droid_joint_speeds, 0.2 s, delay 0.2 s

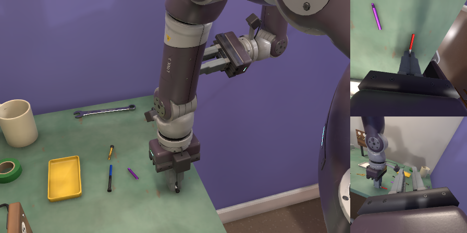R joints 32 59 33 91 -90 -90 150, 444 -167 210, 53 85 0, 76 -48 45, 22. L joints -27 61 26 82 -1 11 168, 406 12 14, 0 0 -100, -64 -77 0, 5. Torso joints 822. Camera 166 476 614, 36 -70 -62, -89 -46 1

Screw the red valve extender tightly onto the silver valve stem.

[0.00, 0.00, 0.00, 0.00, 0.00, 0.00, 0.00, 0.77, -0.01, 0.00, 0.00, 0.00, -0.01, 0.01, 0.02, 0.81, 0.000]
